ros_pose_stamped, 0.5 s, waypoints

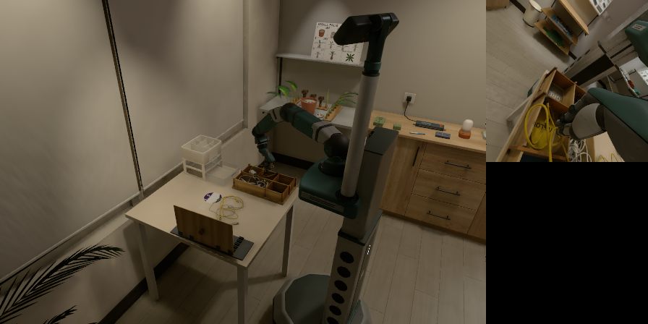R 537 -228 101, 12 9 -99, -96 26 -10, 0, tips 15 40 125, 24 46 124, 7 45 124. Base. Camera -329 1239 1151, 50 -70 -51, -82 -58 0
pose: {position: {x: 0.5367, y: -0.2283, z: 0.1013}, orientation: {x: -0.610, y: 0.789, z: -0.003, w: 0.075}}
gripper: {position: 0.0000}
thumb: {thumb_x: 0.0153, thumb_y: 0.0397, thumb_z: 0.1254}
index: {index_x: 0.0241, index_y: 0.0463, index_z: 0.1243}
middle: {middle_x: 0.0065, middle_y: 0.0448, middle_z: 0.1241}
base: {forward: 0.0000, left: 0.0000, turn_left: 0.000}

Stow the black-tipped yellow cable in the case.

pose: {position: {x: 0.5367, y: -0.2283, z: 0.1126}, orientation: {x: -0.610, y: 0.789, z: -0.003, w: 0.074}}
gripper: {position: 0.0254}
thumb: {thumb_x: 0.0152, thumb_y: 0.0270, thumb_z: 0.1245}
index: {index_x: 0.0242, index_y: 0.0672, index_z: 0.1258}
middle: {middle_x: 0.0066, middle_y: 0.0673, middle_z: 0.1253}
base: {forward: 0.0001, left: 0.0000, turn_left: 0.000}
